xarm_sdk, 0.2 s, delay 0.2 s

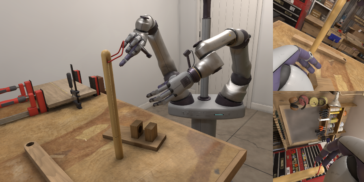R 624 -326 347, 82 -36 -46, 57 59 57, 76, tips 16 5 137, 27 97 138, 5 98 138, -16 98 134. L 571 -230 189, -25 -84 -47, -97 23 10, 88, tips 17 1 137, 27 -103 138, 6 -104 138, -17 -104 134. Camera 1360 -89 488, -90 -26 -34, -24 97 -8
right.set_servo_cartesian([624.4, -326.3, 347.3, 128.8, 43.3, 95.3])
right.set_gripper_position(610)
right.move_thumb(16.3, 5.3, 137.2)
right.move_index(26.7, 97.0, 138.5)
right.move_middle(5.5, 98.2, 137.9)
right.move_ring(-16.0, 98.3, 133.9)
left.set_servo_cartesian([570.9, -229.6, 188.7, 168.4, -61.1, -93.3])
left.set_gripper_position(707)
left.move_thumb(16.6, 0.9, 136.6)
left.move_index(27.2, -102.9, 138.0)
left.move_middle(5.5, -103.9, 137.9)
left.move_ring(-16.6, -104.1, 133.8)

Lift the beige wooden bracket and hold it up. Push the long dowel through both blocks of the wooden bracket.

right.set_servo_cartesian([644.7, -318.2, 317.1, 138.1, 54.9, 112.8])
right.set_gripper_position(613)
right.move_thumb(16.6, 5.3, 137.3)
right.move_index(26.6, 97.2, 138.4)
right.move_middle(5.5, 98.6, 138.0)
right.move_ring(-16.4, 97.8, 133.9)
left.set_servo_cartesian([602.3, -259.2, 157.6, 173.7, -54.1, -101.4])
left.move_thumb(16.9, 0.4, 136.5)
left.move_middle(5.5, -104.1, 137.9)
left.move_ring(-16.7, -103.8, 133.8)
